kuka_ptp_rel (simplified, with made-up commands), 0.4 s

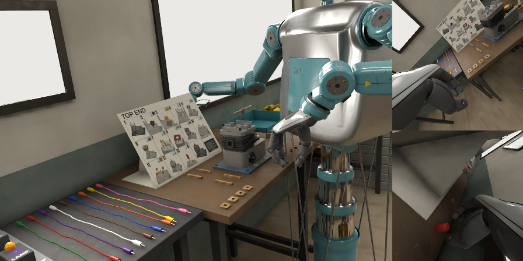R joints -5 45 26 78 67 -60 -63, 386 -594 67, 10 -23 -97, 91 42 0, 36, tips 15 21 124, 24 72 125, 6 72 125. L joints 32 72 -38 120 83 -56 -18, 390 269 191, 0 0 -100, -57 82 0, 18, tips 15 -30 124, 21 -63 126, 4 -63 126. Torso joints 424. Base. Camera 861 903 498, -34 -90 -26, -92 37 -10

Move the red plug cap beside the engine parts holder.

R: PTP_REL {A1 1.57, A2 -1.87, A3 -1.97, A4 -4.36, A5 0.10, A6 2.88, A7 -3.85}
R: GRIP(35.4)
L: GRIP(18.6)
